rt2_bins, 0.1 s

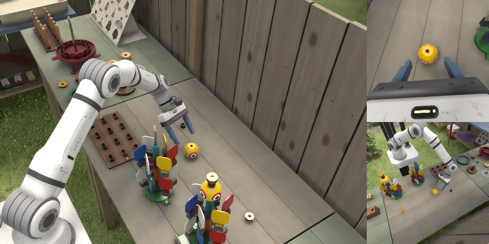R 649 176 926, 15 -62 -77, -97 -23 0, 76. Base. Camera 98 -665 1939, 40 61 -68, 84 -54 1

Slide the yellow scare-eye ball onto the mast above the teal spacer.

0 129 123 122 128 128 128 80 128 128 128
